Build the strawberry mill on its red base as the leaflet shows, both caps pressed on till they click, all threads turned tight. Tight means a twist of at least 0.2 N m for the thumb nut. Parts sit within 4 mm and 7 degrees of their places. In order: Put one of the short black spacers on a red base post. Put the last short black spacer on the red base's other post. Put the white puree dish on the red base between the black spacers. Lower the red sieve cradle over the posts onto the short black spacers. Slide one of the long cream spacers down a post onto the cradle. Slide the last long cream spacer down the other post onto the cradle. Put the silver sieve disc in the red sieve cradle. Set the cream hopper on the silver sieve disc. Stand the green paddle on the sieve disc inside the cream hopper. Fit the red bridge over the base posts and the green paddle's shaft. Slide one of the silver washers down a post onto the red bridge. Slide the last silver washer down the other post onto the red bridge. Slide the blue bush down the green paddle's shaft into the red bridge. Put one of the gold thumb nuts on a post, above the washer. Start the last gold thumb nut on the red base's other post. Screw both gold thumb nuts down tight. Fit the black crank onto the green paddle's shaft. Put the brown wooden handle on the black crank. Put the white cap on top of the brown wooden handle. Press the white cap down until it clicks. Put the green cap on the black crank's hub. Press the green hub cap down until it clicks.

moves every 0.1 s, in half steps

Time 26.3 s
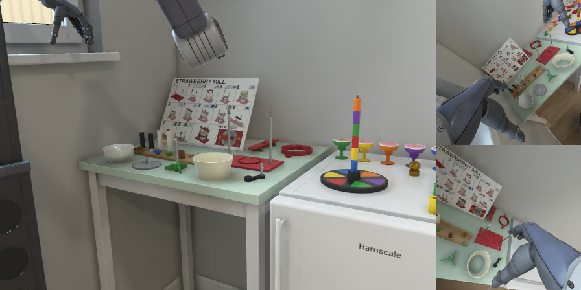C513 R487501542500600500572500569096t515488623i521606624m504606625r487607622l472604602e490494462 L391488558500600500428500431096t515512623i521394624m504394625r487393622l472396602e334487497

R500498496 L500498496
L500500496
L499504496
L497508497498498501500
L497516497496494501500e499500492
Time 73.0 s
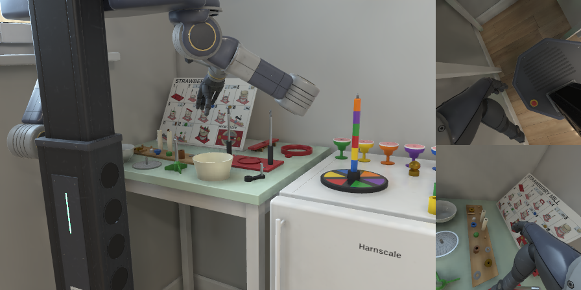C513 R482549588481598497479499598096t515475616i521619616m504619618r488619614l472615594e550529510 L397660541476574437474433430096t515512623i521394624m504394625r487393622l472396602e377553502

R397514520501500493500e468498599
R395514516501500493500e460498599
R394514512501500493500e448498599
R395514508503500494500e437498593
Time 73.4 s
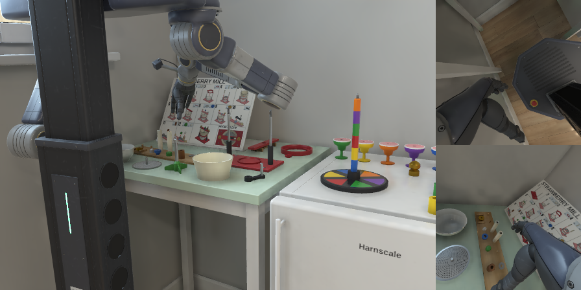C513 R460553592486599498479500598096t515475616i521619616m504619618r488619614l472615594e541528532 L397660541477574437474433430096t515512623i521394624m504394625r487393622l472396602e377553502

R395514505503500494500e429498587
R394514501501500493500e419496583
R393516496501500493500e410494574
R394516495501500493500e406492564
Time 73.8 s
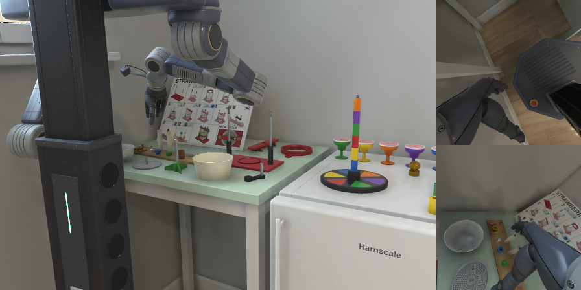C513 R436557592492600498480500598096t515475616i521619616m504619618r488619614l472615594e523527551 L396660541477574437474433430096t515512623i521394624m504394625r487393622l472396602e377553502

R395520494501500493500e403492556
R397524495503500494500e401494545
R402530495503500494500e405496532
R412536494501500493500
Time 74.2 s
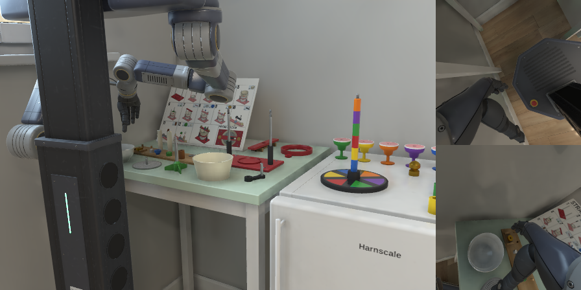C513 R414563592498600499480500598096t515475616i521619616m504619618r488619614l472615594e501525561 L396660541477574437474433430096t515512623i521394624m504394625r487393622l472396602e377553502

R435540494
R465542495501500499500
R489536497501498499500
R497524497
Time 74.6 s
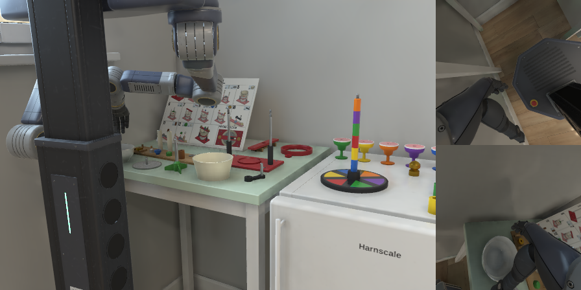C513 R407571591500600500479500598096t515475616i521619616m504619618r488619614l472615594e491527561 L396660541477574437474433430096t515512623i521394624m504394625r487393622l472396602e377553502

R501512499
hold
R501500496
R500500497
hold
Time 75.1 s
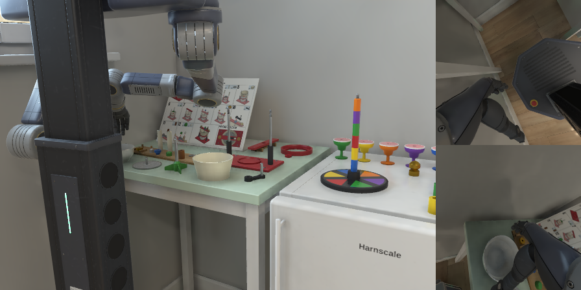C513 R407573592500600500479500598096t515475616i521619616m504619618r488619614l472615594e492528561 L396660541477574437474433430096t515512623i521394624m504394625r487393622l472396602e377553502

hold
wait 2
R504498496
hold
hold
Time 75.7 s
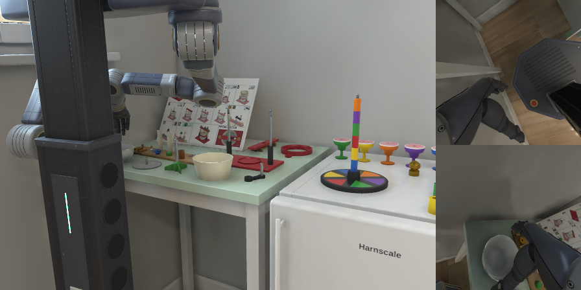C513 R408573591500600500479500598096t515475616i521619616m504619618r488619614l472615594e492528561 L396660541477574437474433430096t515512623i521394624m504394625r487393622l472396602e377553502

hold
R506510497500502500500
R510522496e506504497
R507526496
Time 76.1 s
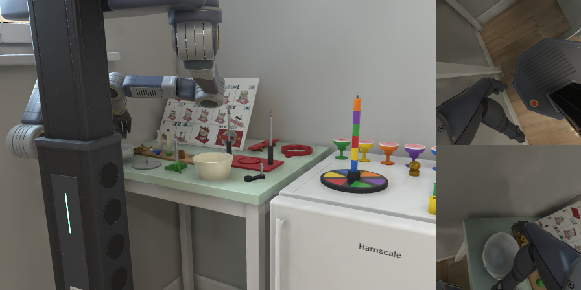C513 R409576591500600500480500598096t515475616i521619616m504619618r488619614l472615594e493529560 L396660541477574437474433430096t515512623i521394624m504394625r487393622l472396602e377554502

R503524497501500499500
R500524497
R500522497
R500512497
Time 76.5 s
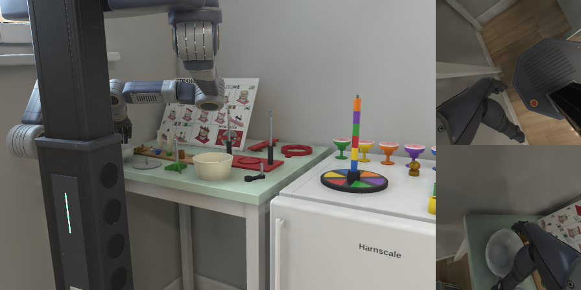C513 R409581591501600500480500598096t515475616i521619616m504619618r488619614l472615594e493531559 L396660541477574437474433430096t515512623i521394624m504394625r487393622l472396602e377554502

hold
hold
Rt493501501i501497502m500497503r499497502
Rt494507504i501493503m500493502r499493503
Rt494513506i501493503m499492502r498493503
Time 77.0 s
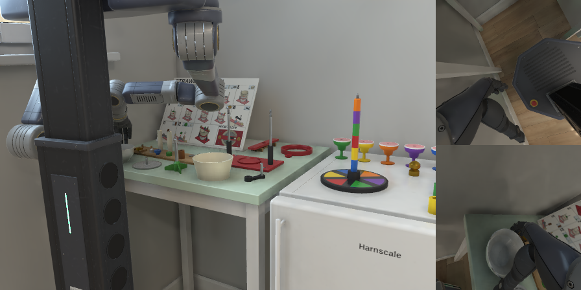C513 R409581591501600500480500598096t509479618i522614619m504614620r487615616l472615594e493531559 L396660541477574437474433430096t515512623i521394624m504394625r487393622l472396602e377554502

Rt493509503i501493503m499492502r499493503
Rt493512503i500493503m500492502r499492502
Ri500493502m500492501r500492502
Rt496507501i500492502m501492501r500492502
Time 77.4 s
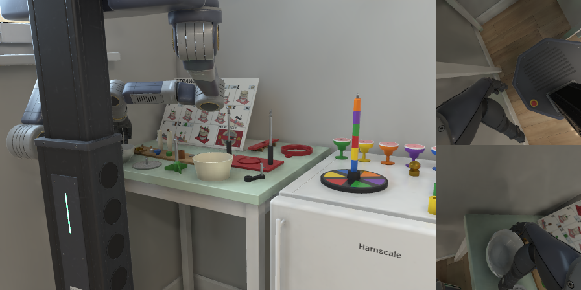C513 R409581591500600500480500598096t502487621i523608621m503608621r486605619l472615594e493531559 L396660541477574437474433430096t515512623i521394624m504394625r487393622l472396602e377554502

Rt498506501i500492502r500492502
Rt499505501i499492502m501492501r500492501
Ri499492502r501492501
Rt500508502i498492501r501492501
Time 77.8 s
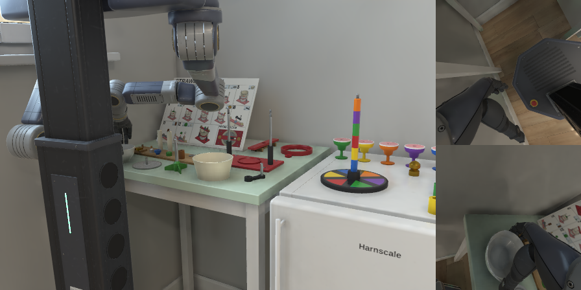C513 R409581591500600500480500598096t500484619i523603622m504604622r486599620l472615594e493531559 L396660541477574437474433430096t515512623i521394624m504394625r487393622l472396602e377554502

Ri498492501m500497500r501492501
R500498497
R500488497
R501474499i499494501
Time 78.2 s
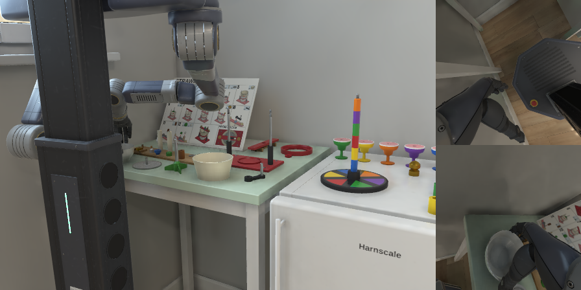C513 R409580591501600500480500598096t502484619i522602622m504604622r486598620l472615594e493531559 L396660541477574437474433430096t515512623i521394624m504394625r487393622l472396602e377554502

R501460499m500495500
R509448497500502500500e504478513
R530436490e524476510
R557430486500504500500e545480503
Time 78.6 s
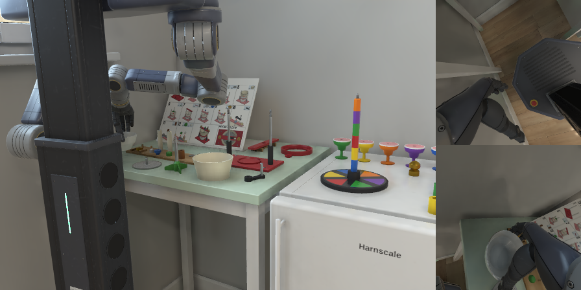C513 R413568590500600500481500598096t502483619i522602622m504604621r486598620l472615594e495527561 L396660541477574437474433431096t515512623i521394624m504394625r487393622l472396602e377553502

R575434482500506500500e559486498
R585440481e567488491
R589446479500504500500e574490484
R592450479499506499500e574490478
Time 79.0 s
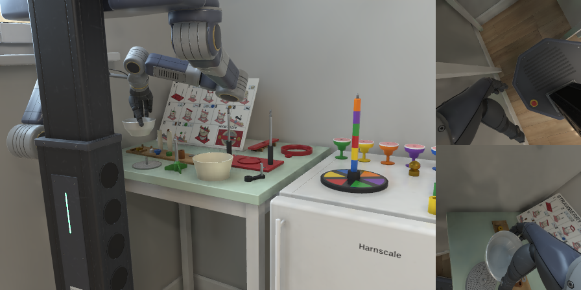C513 R432555586500600500485500599096t501482618i522601622m504603621r487597620l472615594e510525559 L396660541477574437474433430096t515512623i521394624m504394625r487393622l472396602e377553502

R592452479499506499500e574490472
R592454479e574490467
R594456478500504497500e574490461
R595456479500506497500e571490455
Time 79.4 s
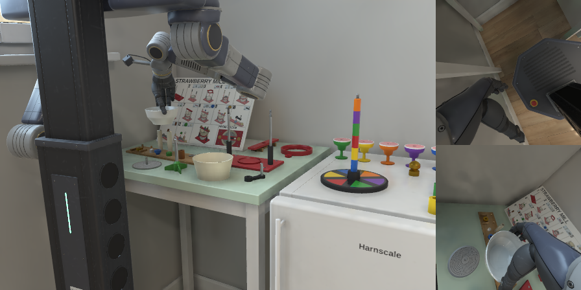C513 R453545582501600500489500599096t501482618i522601622m504603621r487597620l472615594e526523551 L396660541477574437474433430096t515512623i521394624m504394625r487393622l472396602e377553502

R592454479500506500500e570490448
R592456479500504500500e565492441
R592456479499504499500e564486437
R592456479499504499500e571466430
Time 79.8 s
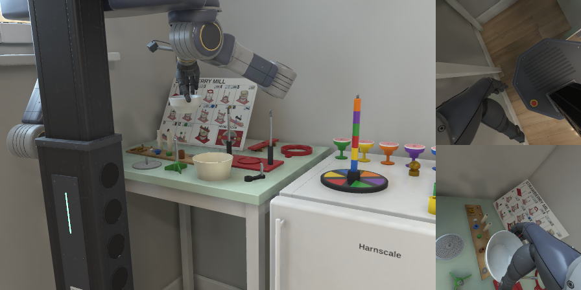C513 R473535578500600500492500600096t501482618i522601622m504602621r487597620l472615594e542520538 L397660541477574437474433430096t515512623i521394624m504394625r487393622l472396602e377553502

R591456481500504500500e567466420
R589456479500506500500e553478417
R592458479499506499500e550470408
R594462478499504499500e542478403
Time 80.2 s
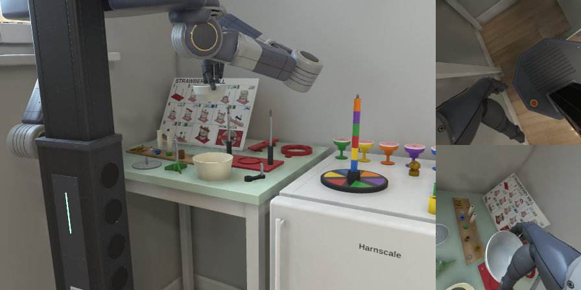C513 R492527574500600500496500600096t501482618i522601622m504602621r487597620l472615594e555514519 L397660541477574437474433430096t515512623i521394624m504394625r487393622l472396602e377553502

R595474479500506500500e523504401
R595492479501506499500e506526401
R591520481501506499500e491546402
R579550484499508499500e477562411
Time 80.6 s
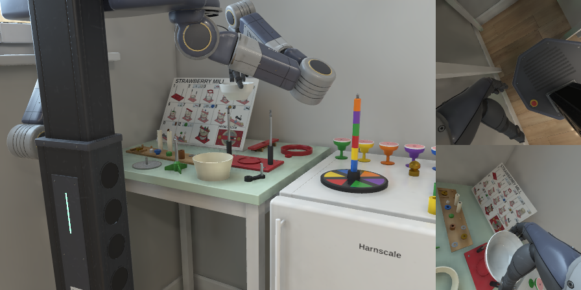C513 R515528570500600501501499600096t501482618i522601622m504602621r487597620l472615594e557519496 L397660541477574437474433430096t515512623i521394624m504394625r487393622l472396602e377553502

R557574486499506499500e461570421
R534590492500504500500e450574429
R516598496501504499500e442572442
R506600497500504497500e438564449
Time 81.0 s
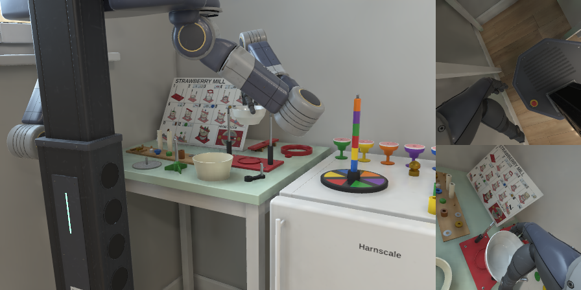C513 R523548568500600500504500600096t501482618i522601622m504602621r487597620l472615594e546535480 L397660541477574437474433430096t515512623i521394624m504394625r487393622l472396602e377554502

R500596497e438554454
R497590497500502500500e441546460
R496572499e452532469
R499554499501502499500e465520479
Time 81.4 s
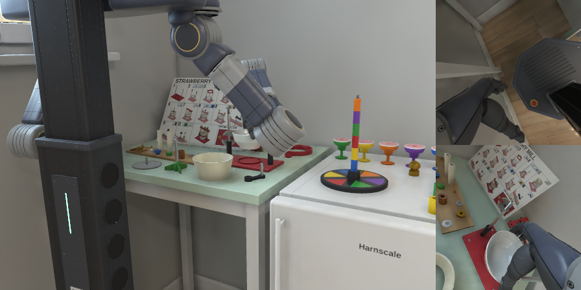C513 R523567568501600500505500600096t501482618i522601622m504602621r487597620l472615594e533545472 L397660541477574437474433430096t515512623i521394624m504394625r487393622l472396602e377553502

R499536499e477510486
R499520499
R499508499
hold
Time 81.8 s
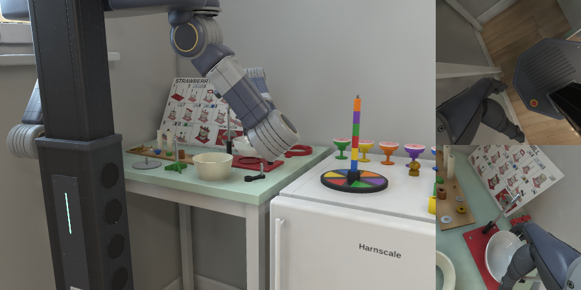C513 R523571568501600501506499600096t501482618i522601622m504602621r487597620l472615594e530547469 L397660541477574437474433430096t515512623i521394624m504394625r487393622l472396602e377553502

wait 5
R497498500
hold
R497498500
hold
hold
R499504507
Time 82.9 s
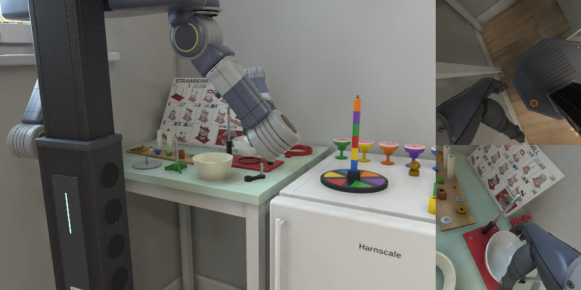C513 R522571568501600501506499600096t501482618i522601622m504602621r487597620l472615594e530547469 L397660541477574437474433430096t515512623i521394624m504394625r487393622l472396602e377553502

R497510514499500501500
R497516514
R500518511
R500518506
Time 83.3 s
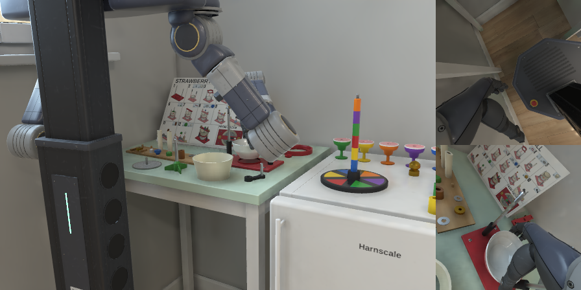C513 R522575571500600500506500600096t501482618i522601622m504602621r487597620l472615594e530548472 L397660541477574437474433430096t515512623i521394624m504394625r487393622l472396602e377553502

R499516499
R497514497
R499512499
hold
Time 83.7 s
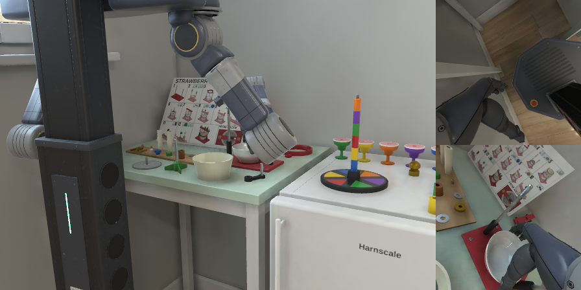C513 R522578571500600500506500600096t501482618i522601622m504602621r487597620l472615594e528549471 L397660541477574437474433430096t515512623i521394624m504394625r487393622l472396602e377553502

R499500499
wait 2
Rt500506502i500498500m500498500r500497500l500501499
Rt500501500i500500501m500500501r500500501l500501500
Rt500499499i500502500m500502500r500502500l500502499
Rt500498499i500503500m500503500r500503500l500503497
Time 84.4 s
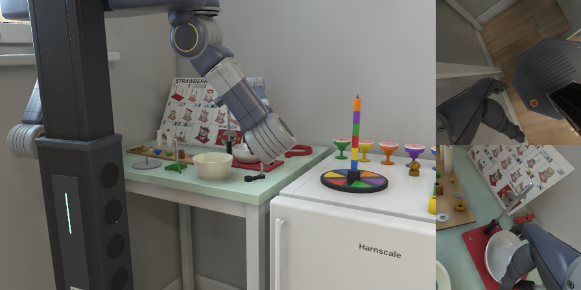C513 R522579571500600500506500600096t501480617i522602622m504604622r487598621l471616593e528549471 L397660541477574437474433430096t515512623i521394624m504394625r487393622l472396602e377553502

Rt500495497i500504499m500504499r500504499l500504496
Rt503493497i500507500m500510499r500511500l499505495
Rt506491497i499517493m500515495r501515496l498508491
Rt510491497i499514493r501517493
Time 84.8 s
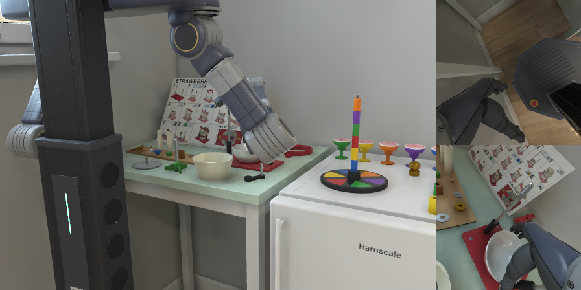C513 R522579571500600500506500600096t506471614i522616619m503617619r487611618l470622587e528549471 L397660541477574437474433430096t515512623i521394624m504394625r487393622l472396602e377553502

Rt509497500i499508495r501510494
Rt509502502i500501499r500506497l499502497
Rt504505502m501500500l500500499
Rt500505501l501499502
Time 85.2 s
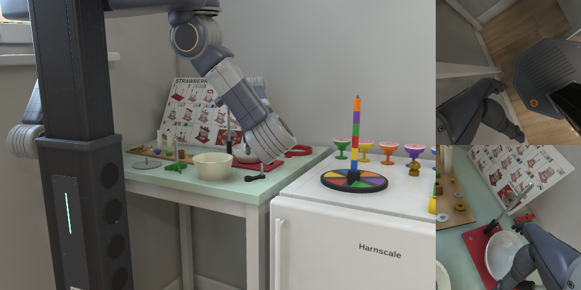C513 R522579571500600500506500600096t515472615i521619616m504620617r487620614l470622587e528549471 L397660541477574437474433430096t515512623i521394624m504394625r487393622l472396602e377553502

Rt500503501m500499501l501498503
Rl501497504
Rl501495505
Rl501496504
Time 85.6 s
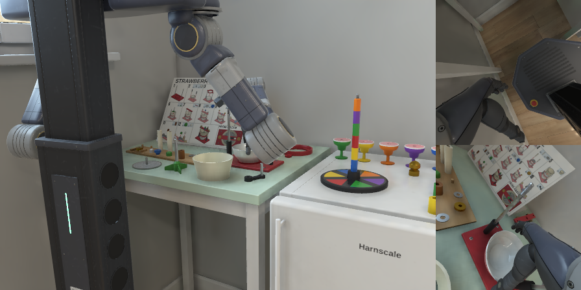C513 R522579571500600500506500600096t515475616i521619616m504619617r487620614l471618592e528549471 L397660541477574437474433430096t515512623i521394624m504394625r487393622l472396602e377553502

hold
hold
R499484499
R497456500500502500500
R503442503500510500500
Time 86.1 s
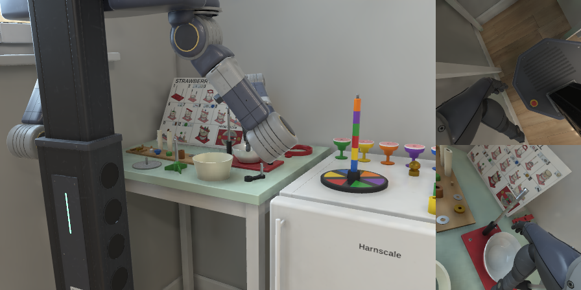C513 R522576571500600500506500600096t515475616i521619616m504619618r487620614l472616593e530548472 L397660541477574437474433430096t515512623i521394624m504394625r487393622l472396602e377553502

R513446510500522500500
R522458517500530500500
R531472526500534500500
R538482530501536499500
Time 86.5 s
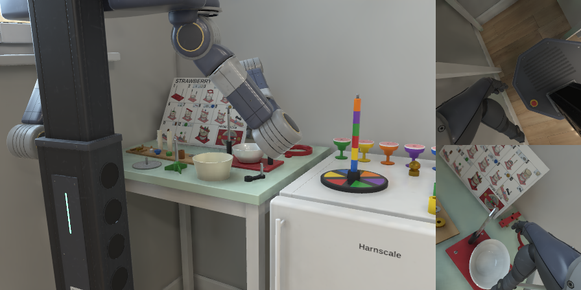C513 R526565574500600500524500597096t515475616i521619616m504619618r487620614l472616593e534548481 L397660541477574437474433430096t515512623i521394624m504394625r487393622l472396602e377553502

R541486530501536499500
R542490531501534499500
R542492534501534499500e522486545
R544494533500536500500
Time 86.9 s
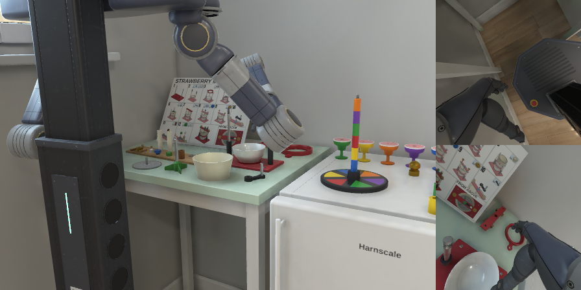C513 R537563582500600500552499585096t515475616i521619616m504619618r487620614l472616593e538547491 L397660541477574437474433430096t515512623i521394624m504394625r487393622l472396602e377553502

R545496534499536499500
R545498534500536497500
R545498534501536499500
R545500534501534499500
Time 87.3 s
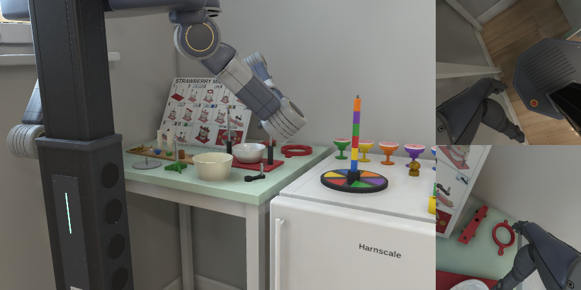C513 R548562590501600500574500567096t515475616i521619616m504619618r487620614l472616593e541544502 L397660541476574437474433430096t515512623i521394624m504394625r487393622l472396602e377554502

R544502533501534499500
R544504533501536499500e510478547
R541508533500536497500
R539510531500536497500
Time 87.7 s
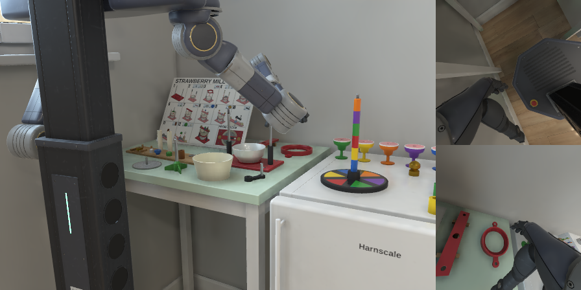C513 R557563597501600500588499547096t515475616i521619616m504619618r487620614l472616593e542539513 L397660541477574437474433430096t515512623i521394624m504394625r487393622l472396602e377553502

R538514530501534499500
R537518526501534499500
R534524526501536499500
R527534521501534499500
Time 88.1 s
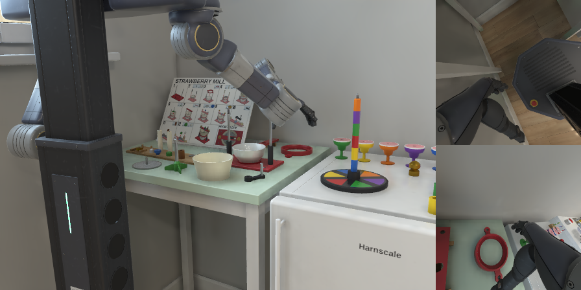C513 R566568605502600499598499518096t515475616i521619616m504619618r487620614l472616593e541536523 L397660541477574437474433430096t515512623i521394624m504394625r487393622l472396602e377553502

R521540516500532497500
R514544509500528497500
R506542503501520499500e489498520
R499536499500512500500
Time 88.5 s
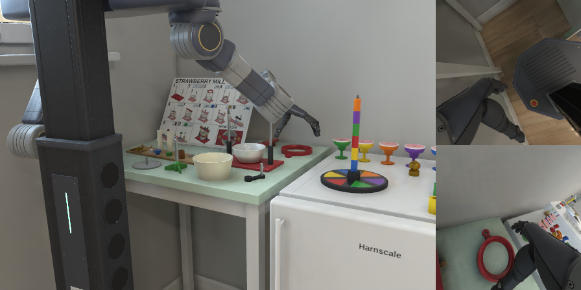C513 R570578607502600499600497498096t515475616i521619616m504619618r487620614l472616593e537535530 L397660541477574437474433430096t515512623i521394624m504394625r487393622l472396602e377553502

R499524499
R499514499
hold
hold
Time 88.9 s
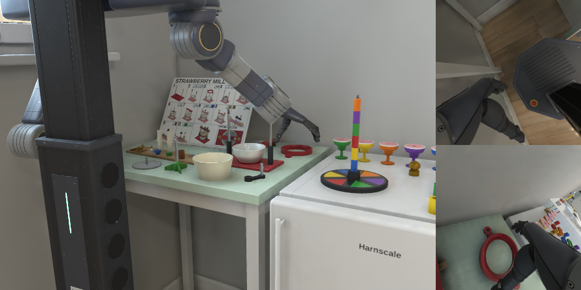C513 R570582607502600499600498495096t515475616i521619616m504619618r487620614l472616593e536536530 L397660541477574437474433430096t515512623i521394624m504394625r487393622l472396602e377553502

hold
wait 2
R497498500e507492499
Re520478500
Re527468499
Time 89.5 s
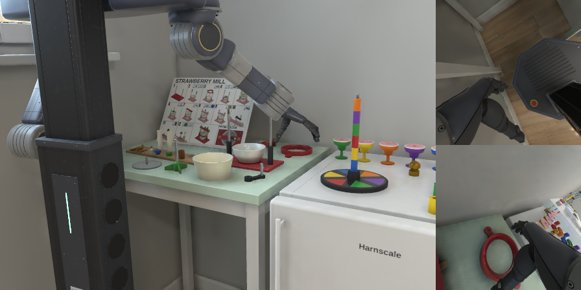C513 R570582607503600499600497496096t515475616i521619616m504619618r487620614l472616593e538534530 L397660541477574437474433430096t515512623i521394624m504394625r487393622l472396602e377553502

Re527464499
Re527460502
Re525458503
Re521458504
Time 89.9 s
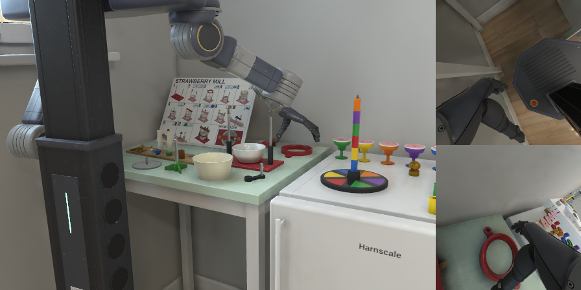C513 R570582607503600499600497495096t515475616i521619616m504619618r487620614l472616593e544525530 L397660541477574437474433430096t515512623i521394624m504394625r487393622l472396602e377554502

Re517460506
hold
hold
R499500499
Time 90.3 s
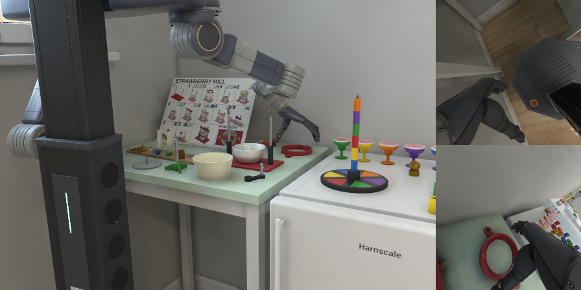C513 R570582607502600499600497495096t515475616i521619616m504619618r487620614l472616593e547520531 L397660541477574437474433430096t515512623i521394624m504394625r487393622l472396602e377553502

R499514499503500500500
R499528499
R500534500e493508504
R499530501
